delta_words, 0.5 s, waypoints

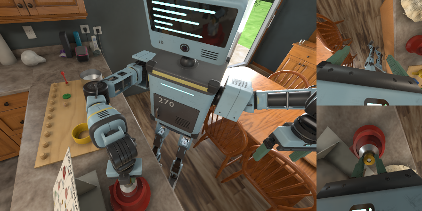R -80 597 211, 0 100 -1, 100 0 10, 31. L 391 409 222, 0 100 0, -100 0 -1, 110. Base. Camera 797, 4 69 72, 100 -6 0

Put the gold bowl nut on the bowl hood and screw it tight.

R right 0 cw 62 tipright 1 close 4 L right 0 B500500500
